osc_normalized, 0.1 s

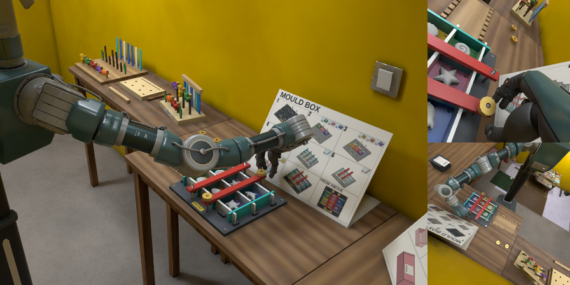R 586 -447 74, -1 1 -100, 44 90 0, 32, tips 15 24 124, 24 71 125, 6 70 125, -10 40 66, -21 40 59. Base. Camera -449 -973 833, 71 50 -50, 59 -81 2

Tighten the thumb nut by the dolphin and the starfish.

[-0.034, 0.020, 0.002, 0.000, 0.000, 0.000, 0.34, 0.000, 0.000, 0.000, 0.000, 0.000, 0.000, 0.000, 0.000, 0.000, 0.000, 0.000, 0.000, 0.000, 0.000, 0.000, 0.000, -0.002, -0.002]
